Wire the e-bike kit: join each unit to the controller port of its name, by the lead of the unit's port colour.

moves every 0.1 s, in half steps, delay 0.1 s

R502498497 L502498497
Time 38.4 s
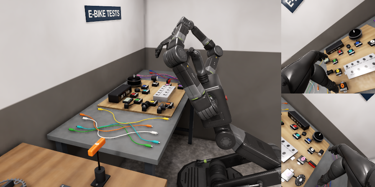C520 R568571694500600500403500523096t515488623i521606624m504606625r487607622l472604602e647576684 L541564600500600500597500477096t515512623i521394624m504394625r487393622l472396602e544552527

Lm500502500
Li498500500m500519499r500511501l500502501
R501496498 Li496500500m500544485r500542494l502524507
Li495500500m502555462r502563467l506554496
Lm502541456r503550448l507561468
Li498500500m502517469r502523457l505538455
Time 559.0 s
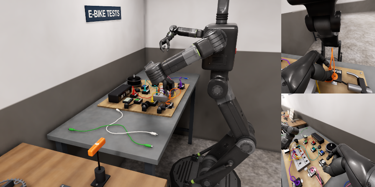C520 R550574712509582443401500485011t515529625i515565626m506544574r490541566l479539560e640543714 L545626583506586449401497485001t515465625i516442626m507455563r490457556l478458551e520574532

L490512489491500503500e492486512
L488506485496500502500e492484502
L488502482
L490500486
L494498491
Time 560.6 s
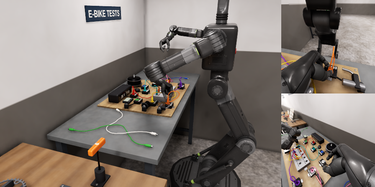C520 R550574712509582443401500485011t515529625i515565626m506544574r490541566l479539560e640543714 L542630579504582443401494485001t515464625i516442626m507455563r490457556l478458551e518572532

L501508498
hold
Lt502481493i503519493
Lt502478491i504522491
Lt503475489i505525489
Lt503473488i505527487
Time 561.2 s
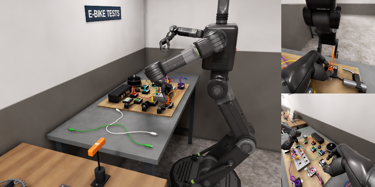C520 R550574712509582443401500485011t515529625i515565626m506544574r490541566l479539560e640543714 L542631580504582443401494485000t515464624i516442626m507455563r490457556l478458551e519572533

Lt504470486i506530485
Lt504469486i506532484
L499502497
L498506496i506531484
L498510496
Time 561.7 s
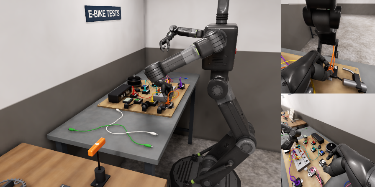C520 R550574712509582443401500485011t515529625i515565626m506544574r490541566l479539560e640543714 L542631580504582443401494485000t515464624i516443626m507455563r490457556l478458551e519573533

L499512494
L499512494
L499514494
L498512496
L498510496
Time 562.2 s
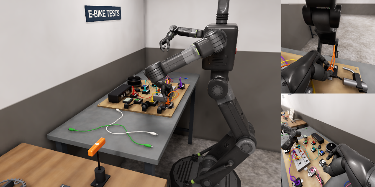C520 R551574712509582443401500485011t515529625i515565626m506544574r490541566l479539560e640543714 L542633580504582443401494485000t515464624i516443626m507455563r490457556l478458551e519573533

hold
hold
L498512496
L498514496
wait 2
L497506493
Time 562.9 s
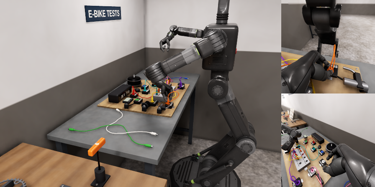C520 R551574712509582443401500485011t515529625i515565626m506544574r490541566l479539560e640543714 L542633580504582443401494485000t516464625i516443626m507455563r490457556l478458551e519573533

L499502494
L499496494
L499492494
L499492494
hold
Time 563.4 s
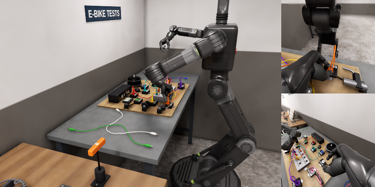C520 R550574712509582443401500485011t515529625i515565626m506544574r490541566l479539560e640544714 L542632579504582443401494485000t514464624i516443626m507455563r490457556l478458551e519573532

hold
L501498498
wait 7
Lt505468485i507532484
Lt504473488i505528487m500501501r500501501l500500501
L499494497t502487495i502513494m500501505r500502503l501502502
Lt501503499i500498498m499501508r500501505l501502504
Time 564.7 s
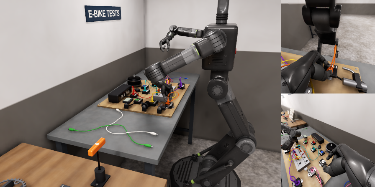C520 R550574712509582443401500485011t515529625i515565626m506544574r490541566l479539560e640543714 L542632579504582443401494485000t514464624i516442626m507455564r490457557l478458551e519573532

Lt501507500i499493499m499501509r500502508l501502507
Lt501508500i499493500
Li499494501r500501504
Lt500502500i500498500m500500501r500500502l500500502
hold
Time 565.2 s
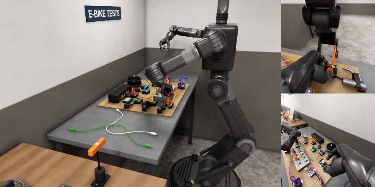C520 R550574712509582443401500485011t515529625i515565626m506544574r490541566l479539560e640543714 L542632579504582443401494485011t515472624i515435625m506456574r490460566l479461559e519573532

Li500501500
hold
L501486506
L504468517
L502440530504502500500e484464521
L502418534506502502500e476444523
L498400532512500503500e475436510
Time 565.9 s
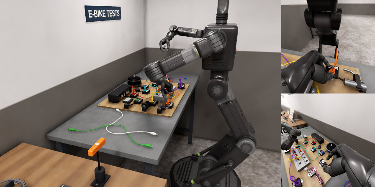C520 R550574712509582443401500485011t515529625i515565626m506544574r490541566l479539560e640544714 L542625583503583444401494485010t515471624i515435625m506456574r490460566l479461559e516567536

L499392523518500502500e479444496
L499400516522500502500
L501420510518502502500
L501448506511500502500
L502476501504500500500
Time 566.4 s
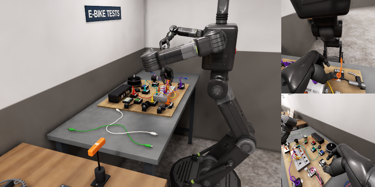C520 R550574712509582443401500485011t515529625i515565626m506544574r490541566l479539560e640543714 L542603589501590456401494485010t515471624i515435625m506456574r490460566l479461559e513557534

hold
hold
hold
L500498496 B499501500
B492508500
B481519501
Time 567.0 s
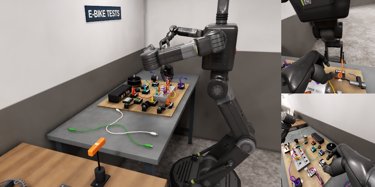C520 R550574712509582443401500485011t515529625i515565626m506544574r490541566l479539560e640543713 L542601589501590457401494485010t515471624i515435625m506456574r490460566l479461559e513557532

B471529501
B466534502
B467533501
B474526501
B487513500
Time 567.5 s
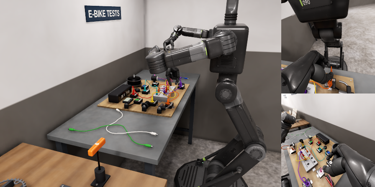C520 R559573690509582444401500484011t515529625i515565626m506544574r490541566l479539560e649543693 L551601567501591458401494485010t515471624i515435625m506456574r490460566l479461559e522557511

hold
hold
hold
hold
hold
